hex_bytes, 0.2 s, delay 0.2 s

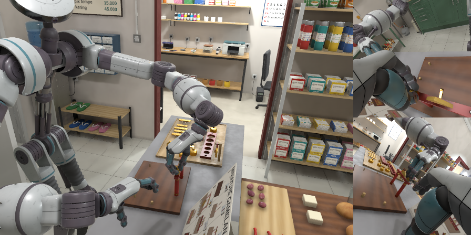R -108 626 670, 33 88 36, 58 -48 66, 119, tips 21 -14 152, 30 130 154, 6 130 154. L 27 605 856, 0 100 -1, 85 1 52, 3, tips 22 -47 152, 33 -68 153, 9 -74 155. Base. Camera 1620, 1 41 91, 100 -4 0

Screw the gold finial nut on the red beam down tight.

8008008008008008000008008008008008008008008008007FA8087FA7F5802BBDFFF7FE8148028017E28078027F4803800800800
